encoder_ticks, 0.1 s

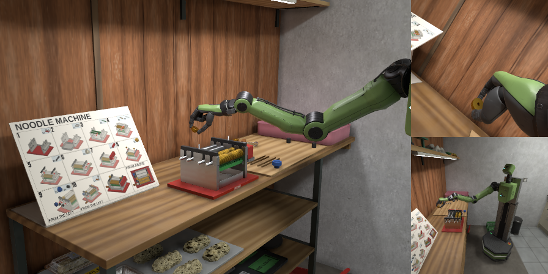R joints 44 30 67 -48 26, 731 -492 154, 46 -24 -85, 71 -47 52, 13, tips 16 27 124, 15 66 125, 7 45 62, -10 43 56. Torso joints 627. Base. Camera 912 1072 469, -14 -97 -22, -99 14 0
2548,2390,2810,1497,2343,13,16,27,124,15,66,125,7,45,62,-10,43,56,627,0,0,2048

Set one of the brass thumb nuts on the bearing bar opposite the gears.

2647,2295,2790,1347,2258,0,16,42,121,17,53,122,7,45,62,-10,43,56,627,0,0,2048
